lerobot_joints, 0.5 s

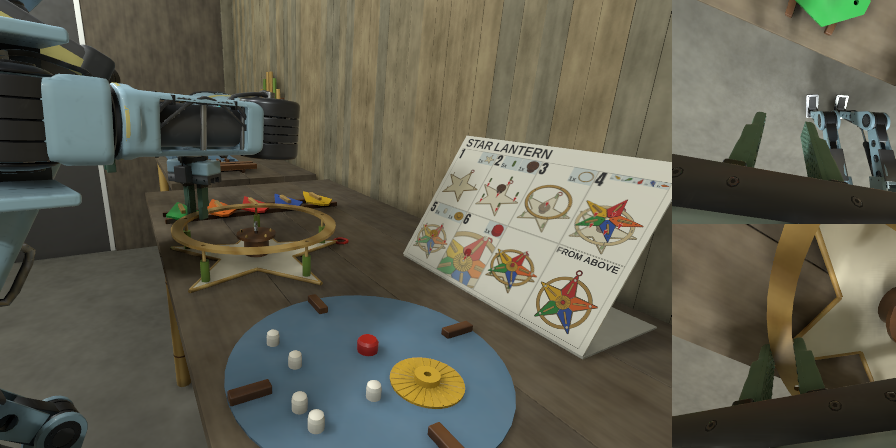R joints 116 4 -90 95 86 -91 70, 433 58 75, 0 -1 -100, 35 -94 1, 22. L joints 130 79 -89 136 -81 96 -135, 350 335 154, -1 0 -100, -21 -98 0, 40. Torso joints 362. Base. Camera -8 -780 338, 70 65 -30, 68 -73 3
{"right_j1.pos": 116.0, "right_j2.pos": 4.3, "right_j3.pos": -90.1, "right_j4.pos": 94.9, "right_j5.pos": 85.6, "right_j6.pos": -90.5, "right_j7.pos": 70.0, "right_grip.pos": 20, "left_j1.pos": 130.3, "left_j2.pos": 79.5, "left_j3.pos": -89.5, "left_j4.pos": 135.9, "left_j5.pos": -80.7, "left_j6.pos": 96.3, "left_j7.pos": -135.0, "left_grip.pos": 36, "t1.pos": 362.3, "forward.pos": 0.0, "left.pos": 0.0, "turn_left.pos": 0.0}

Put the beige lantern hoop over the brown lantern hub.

{"right_j1.pos": 114.9, "right_j2.pos": 4.2, "right_j3.pos": -91.1, "right_j4.pos": 94.7, "right_j5.pos": 84.3, "right_j6.pos": -89.7, "right_j7.pos": 70.0, "right_grip.pos": 0, "left_j1.pos": 130.3, "left_j2.pos": 79.5, "left_j3.pos": -89.5, "left_j4.pos": 135.9, "left_j5.pos": -80.7, "left_j6.pos": 96.3, "left_j7.pos": -135.0, "left_grip.pos": 36, "t1.pos": 362.3, "forward.pos": -0.2, "left.pos": -0.2, "turn_left.pos": 0.0}
